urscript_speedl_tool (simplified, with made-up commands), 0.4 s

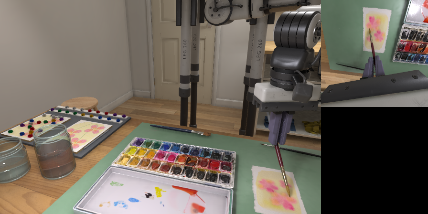R 247 259 442, 0 100 1, -100 0 -1, 7. Base. Camera 350, -1 37 93, 100 3 0

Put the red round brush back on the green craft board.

speedl(in_tool([-0.025, 0.041, -0.032, 0.00, 0.00, 0.00]), a=5)
rq_move(255)
set_base([0.000, 0.000, 0.000])
